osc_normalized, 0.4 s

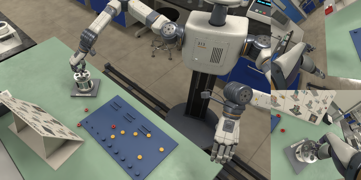R 339 -672 148, -5 0 -100, 73 -68 -4, 2, tips 14 35 125, 24 49 125, 6 55 125, -9 41 58, -20 38 54. L 608 112 230, 0 0 -100, -100 0 0, 96, tips 15 12 123, 21 -106 124, 4 -106 125, -13 -107 122, -28 -104 102. Base. Camera 1084 14 1008, -61 -28 -74, -37 93 -6

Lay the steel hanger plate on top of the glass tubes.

[0.000, -0.001, -0.050, 0.000, 0.000, 0.000, 1.00, 0.000, 0.000, 0.000, 0.000, 0.000, 0.000, 0.000, 0.000, 0.000, 0.000, 0.000, 0.000, 0.000, 0.000, 0.000, 0.000, 0.000, 0.000, 0.000, 0.000, 0.000, -1.00, 0.000, 0.000, 0.000, 0.000, 0.000, 0.000, 0.000, 0.000, 0.000, 0.000, 0.000, 0.000, 0.000, 0.000, 0.000, 0.000, 0.000, 0.000]
